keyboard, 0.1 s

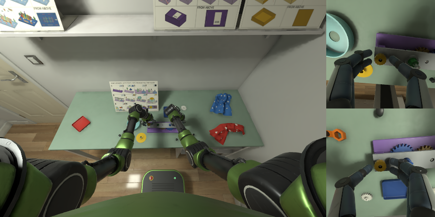R 124 921 430, -1 100 1, -100 -1 -2, 38, tips 0 -27 145, 12 27 147, -12 27 147. L -123 921 431, -1 100 0, 100 1 2, 38, tips 0 28 145, 12 -27 147, -12 -27 147. Base. Head 0 57. Camera 1796, 0 84 54, 100 0 0

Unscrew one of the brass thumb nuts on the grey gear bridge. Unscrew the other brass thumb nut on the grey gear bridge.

R> e12 L> e12
